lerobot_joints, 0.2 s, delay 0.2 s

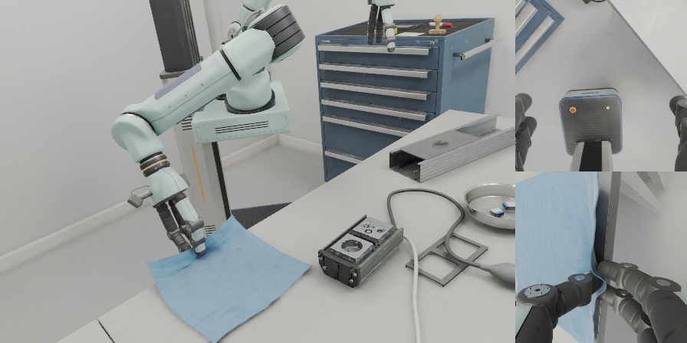R joints 68 55 -76 107 73 102 18, -74 -794 782, 34 -39 -86, -56 65 -51, 0, tips 0 -9 177, 15 6 179, -15 5 179. L joints -48 41 -12 83 -32 82 108, 522 -105 1027, 0 0 -100, 0 -100 0, 152, tips 0 92 177, 15 -91 178, -15 -91 178. Torso joints 455. Camera 109 -1501 1273, -4 90 -43, 99 -2 -13
{"right_j1.pos": 68.0, "right_j2.pos": 55.1, "right_j3.pos": -76.5, "right_j4.pos": 106.5, "right_j5.pos": 73.2, "right_j6.pos": 101.9, "right_j7.pos": 18.2, "right_grip.pos": 0, "right_thumb_x.pos": 0.0, "right_thumb_y.pos": -9.1, "right_thumb_z.pos": 177.5, "right_index_x.pos": 15.2, "right_index_y.pos": 5.8, "right_index_z.pos": 179.2, "right_middle_x.pos": -15.2, "right_middle_y.pos": 5.3, "right_middle_z.pos": 178.8, "left_j1.pos": -48.2, "left_j2.pos": 41.1, "left_j3.pos": -12.3, "left_j4.pos": 83.2, "left_j5.pos": -31.6, "left_j6.pos": 81.8, "left_j7.pos": 108.3, "left_grip.pos": 100, "left_thumb_x.pos": 0.0, "left_thumb_y.pos": 92.1, "left_thumb_z.pos": 176.6, "left_index_x.pos": 15.2, "left_index_y.pos": -90.6, "left_index_z.pos": 178.0, "left_middle_x.pos": -15.2, "left_middle_y.pos": -90.6, "left_middle_z.pos": 178.0, "t1.pos": 455.2}

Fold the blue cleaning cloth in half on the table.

{"right_j1.pos": 60.3, "right_j2.pos": 59.8, "right_j3.pos": -86.9, "right_j4.pos": 98.0, "right_j5.pos": 62.0, "right_j6.pos": 96.3, "right_j7.pos": 37.5, "right_grip.pos": 0, "right_thumb_x.pos": 0.0, "right_thumb_y.pos": 4.0, "right_thumb_z.pos": 171.8, "right_index_x.pos": 15.2, "right_index_y.pos": -4.6, "right_index_z.pos": 174.6, "right_middle_x.pos": -15.2, "right_middle_y.pos": -4.3, "right_middle_z.pos": 174.4, "left_j1.pos": -48.2, "left_j2.pos": 41.2, "left_j3.pos": -12.3, "left_j4.pos": 83.2, "left_j5.pos": -31.6, "left_j6.pos": 81.8, "left_j7.pos": 108.3, "left_grip.pos": 100, "left_thumb_x.pos": 0.0, "left_thumb_y.pos": 92.1, "left_thumb_z.pos": 176.6, "left_index_x.pos": 15.2, "left_index_y.pos": -90.6, "left_index_z.pos": 178.0, "left_middle_x.pos": -15.2, "left_middle_y.pos": -90.6, "left_middle_z.pos": 178.0, "t1.pos": 455.2}
